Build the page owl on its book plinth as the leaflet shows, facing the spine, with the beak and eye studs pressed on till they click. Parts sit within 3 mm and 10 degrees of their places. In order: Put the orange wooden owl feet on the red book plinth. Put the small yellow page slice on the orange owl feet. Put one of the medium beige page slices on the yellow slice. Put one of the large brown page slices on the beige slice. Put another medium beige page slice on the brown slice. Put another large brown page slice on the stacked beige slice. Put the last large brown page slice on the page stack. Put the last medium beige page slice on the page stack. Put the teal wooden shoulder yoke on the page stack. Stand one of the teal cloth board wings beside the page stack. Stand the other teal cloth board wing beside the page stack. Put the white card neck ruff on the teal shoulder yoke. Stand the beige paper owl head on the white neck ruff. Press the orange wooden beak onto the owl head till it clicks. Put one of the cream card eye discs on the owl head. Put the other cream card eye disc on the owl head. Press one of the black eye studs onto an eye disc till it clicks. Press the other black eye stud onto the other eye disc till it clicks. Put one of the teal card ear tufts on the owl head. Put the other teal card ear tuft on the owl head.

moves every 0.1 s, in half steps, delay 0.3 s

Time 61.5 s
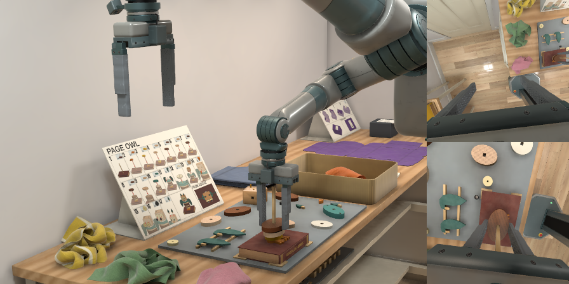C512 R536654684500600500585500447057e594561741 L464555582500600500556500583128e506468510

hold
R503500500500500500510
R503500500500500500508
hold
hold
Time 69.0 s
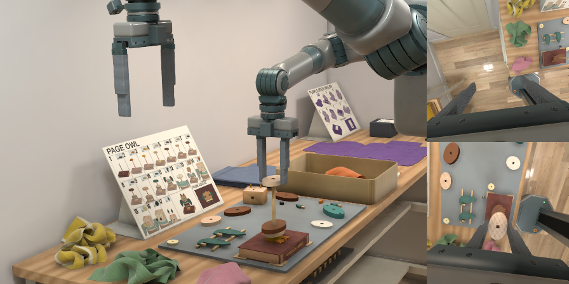C512 R536622683500600500585500447051e591538746 L464555582500600500556500583128e506468510

hold
hold
hold
hold
R503498502
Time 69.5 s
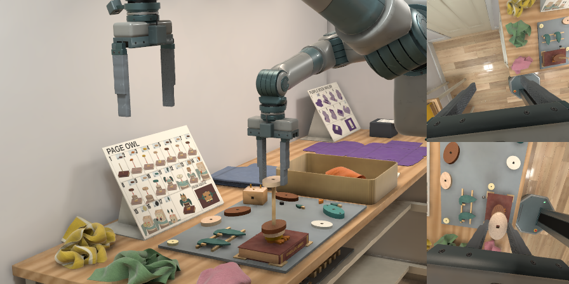C512 R536623683500600500585500447051e591538746 L464555582500600500556500583128e506468509

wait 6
R504500501
R504504501
R504508501498500499500
R504512501
R504512501
R504512501
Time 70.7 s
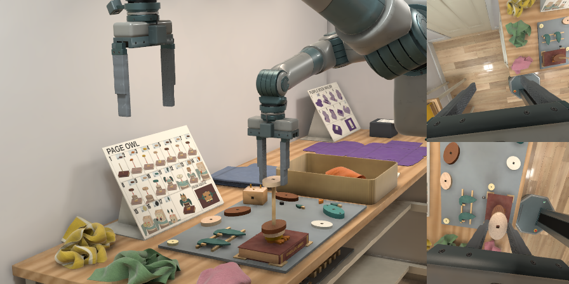C512 R536623684500600500585500447051e592538746 L464555582500600500556500583128e506468510

R503510500
hold
hold
hold
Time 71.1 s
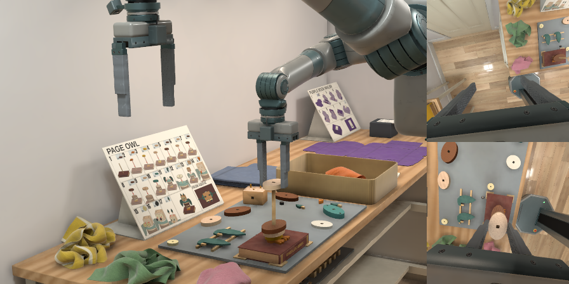C512 R537625684501600499585499447051e592540746 L464555582500600500556500583128e506468510

R503506502
R503518502
R503544502
R503566500
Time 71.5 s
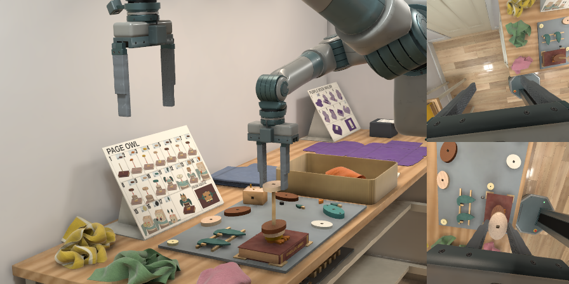C512 R536626684501600499585499447051e592541746 L464555582500600500556500583128e506468510

R504586501502500501500
R502592501
R503586500
R503574500e497540485
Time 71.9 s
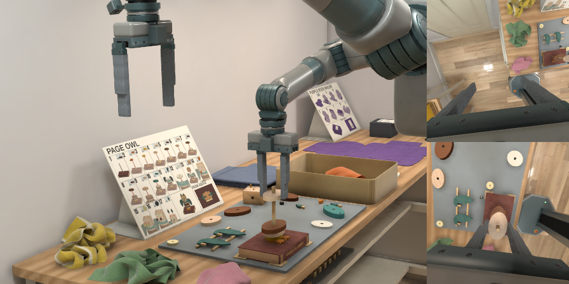C512 R537634684501600499585499447051e592545745 L464555582500600500556500583128e506468510

R503550500
R503530500
hold
hold
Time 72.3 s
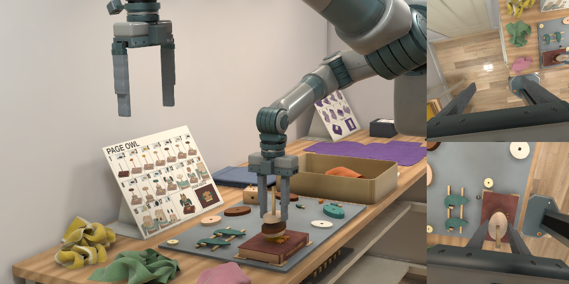C512 R536649684501600500585500447051e592554742 L464555582500600500556500583128e506468510

hold
R503498502500500500510
R503498502500500500508
hold
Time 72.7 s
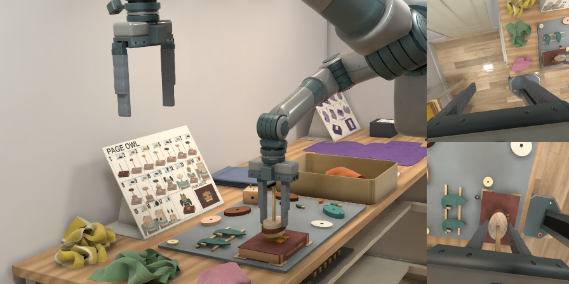C512 R536651684500600500585500447051e592556742 L464555582500600500556500583128e506468510

R503498500
R503496500
R503484500
R503470500
R502458501
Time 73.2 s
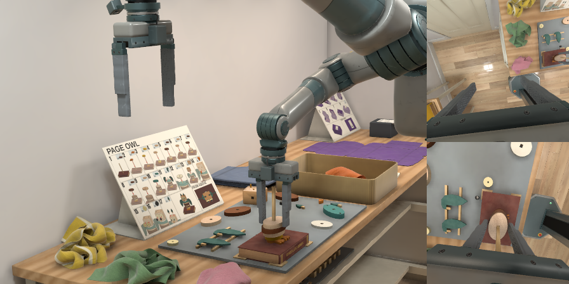C512 R537651684500600500585500447059e592556742 L464555582500600500556500583128e506468510

R501458506
R497470520499504502500
R493486542498506503500
R483494578496514505500
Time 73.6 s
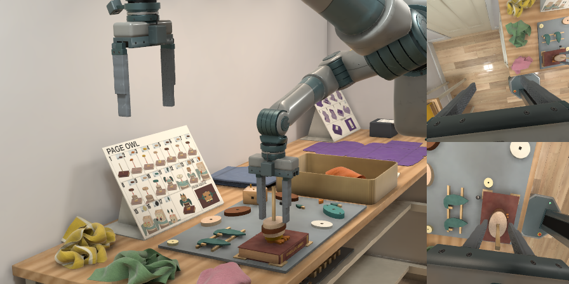C512 R536648684500600500585500447059e592553743 L464555582500600500556500583128e506468510

R475498609494518508500
R468498631493522510500
R466498640494522511500e557488534
R464498643494524511500e548488526
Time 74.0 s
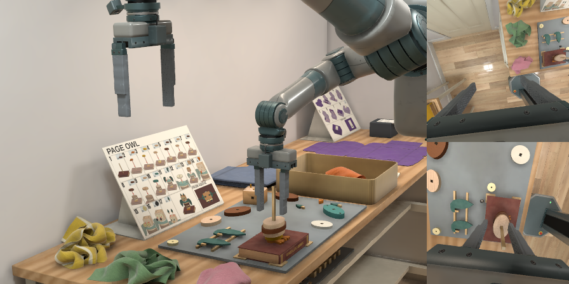C512 R535644690499600499583500444059e596551746 L464555582500600500556500583128e506468510

R464498643494524511515
R465498644493524510500
R466498643493524510500
R465498644491524511500
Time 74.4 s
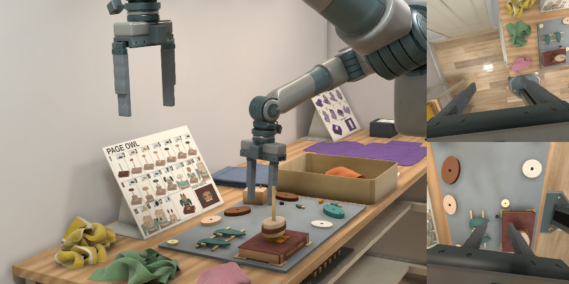C512 R529644713493600495575502434059e606549752 L464555582500600500556500583128e506468509

R465502642491524511500
R465516642493524510500
R465534634491522508500
R472558612492520507500
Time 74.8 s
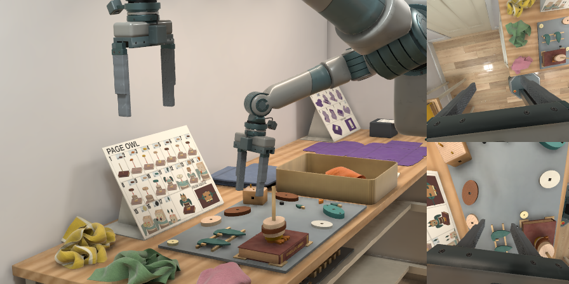C512 R522644738487599492564502424074e611549754 L464555582500600500556500583128e506468509

R480574583495514506500
R489566547499510504500
R496544522
R502522504
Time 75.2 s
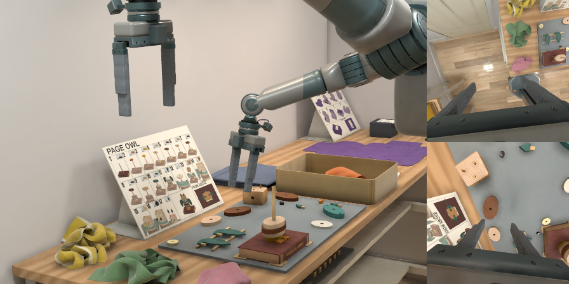C512 R516649762481597487554499416074e607555751 L464555582500600500556500583128e506468509

R503506500
hold
hold
hold
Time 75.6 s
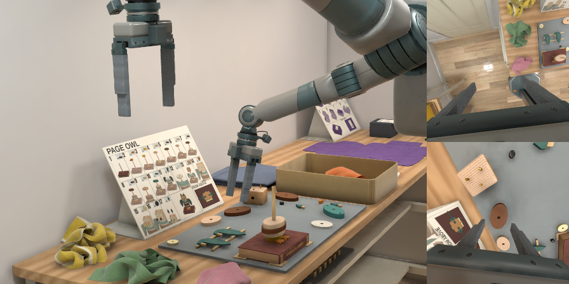C512 R514658768479597487550499413074e602561746 L464555582500600500556500583128e506468509

hold
hold
R502498497
R502498497e488496496
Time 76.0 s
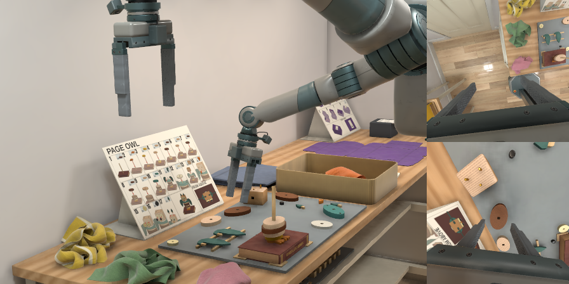C512 R514659768479597488550500413074e602561745 L464555582500600500556500583128e506468509

hold
R502496497
hold
hold
hold
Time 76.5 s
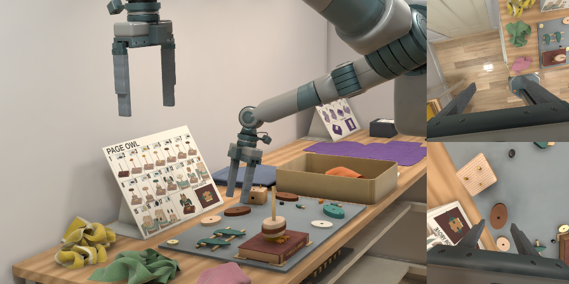C512 R514659768479597488550500413074e601561746 L464555582500600500556500583128e506468509

R503502500
R503508500
R504522498
R504534498
R504544498
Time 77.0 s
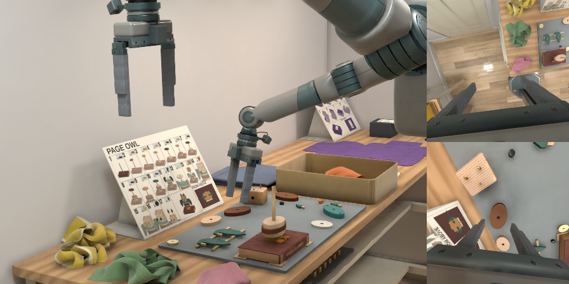C512 R514659768479597488550500413074e602560746 L464555582500600500556500583128e506468509

R502546497
R501534498
R502522497
hold
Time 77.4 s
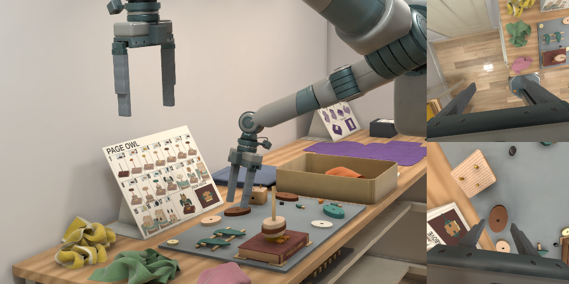C512 R514664768479597488550500413074e599564743 L464555582500600500556500583128e506468509

R503500500500500500460
R503498500500500500460
R503496500500500500460
R504496498500500500490
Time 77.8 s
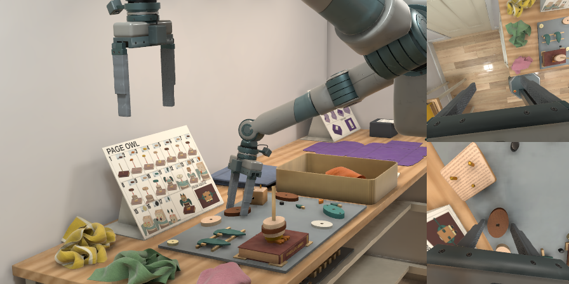C512 R514669768479597488550500413074e597567740 L464555582500600500556500583128e506468509

R504496498500500500490
R503486500500500500490
R503472500
R504448498
R506432492500498500500
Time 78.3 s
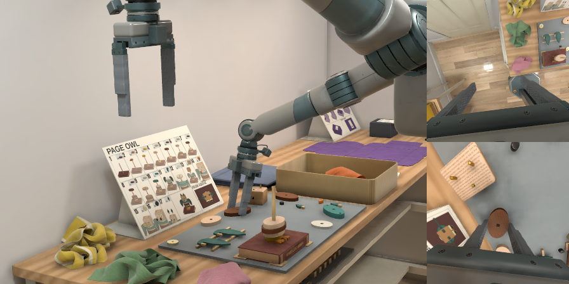C512 R514669768479597487550500413057e596567739 L464555582500600500556500583128e506468509

R511426476500496500500e536454542
R516428452500492500500e543452543
R525426418500486500500e549450545
R531418390498482499500
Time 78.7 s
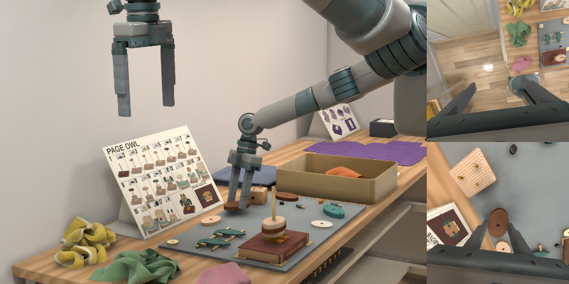C512 R514662767479597488550500413057e600563744 L464555582500600500556500583128e506468509

R537408370498478499500
R538402361498476499500
R539400356498476499500
R539400354498476499500e511450516
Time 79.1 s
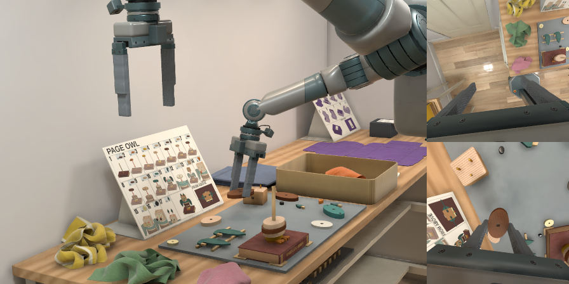C512 R517650756480597488556501417057e610554752 L464555582500600500556500583128e506468509

R539400354497476498500e500450510
R539402354497474498500e491454506
R539414354497474498500e478464499
R539430354498474499500e468474493
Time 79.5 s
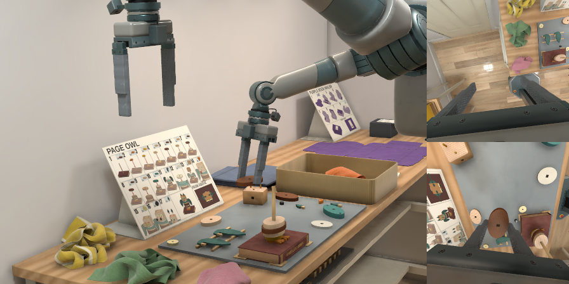C512 R523633732482597485566501425057e617545757 L464555582500600500556500583128e506468509

R538454355497476500500e460486487
R538476361497476500500
R533500381497480500500
R525514411498484499500
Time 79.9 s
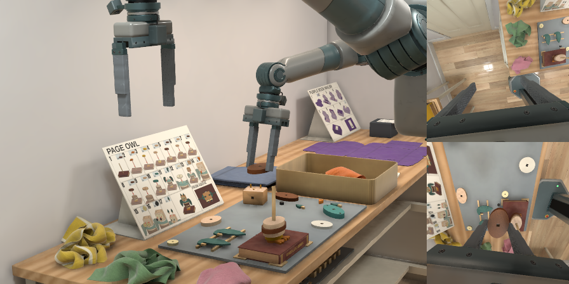C512 R530618707485597482577500436057e614538758 L464555582500600500556500583128e506468510

R516528447
R509534474
R506528492
R504514498499500502500
